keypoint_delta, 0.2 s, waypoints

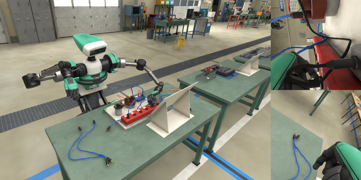R -364 597 948, 1 100 0, 52 -1 -85, 16, tips 15 25 124, 16 68 125, 6 44 74, -10 40 66, -21 39 60. L 183 830 1245, 11 56 -82, 95 19 26, 10, tips 13 -31 123, 15 -68 126, 6 -44 70, -10 -40 64, -21 -39 58. Base. Camera 917, 2 48 88, 100 -4 0

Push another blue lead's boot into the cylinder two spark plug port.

R501500500501501497497501505t500500500i500500500m500500500r500500500l500500500 L501502500509501504491498499t506510501i500500499m500500502r500500501l500500501 B500500500
